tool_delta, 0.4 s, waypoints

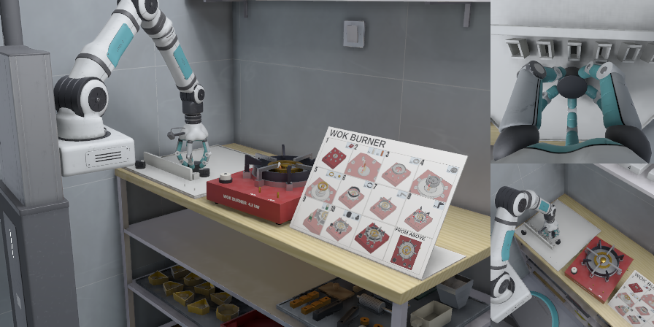R -186 588 2058, 0 100 0, 20 0 98, 46, tips 0 -30 146, 29 -10 146, 18 25 146, -19 25 146, -29 -10 146. Base. Camera 626, 0 28 96, 100 1 0

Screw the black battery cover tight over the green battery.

R500500480500500500485t500509497i487504494m492489495r508488495l513505495 B500500500
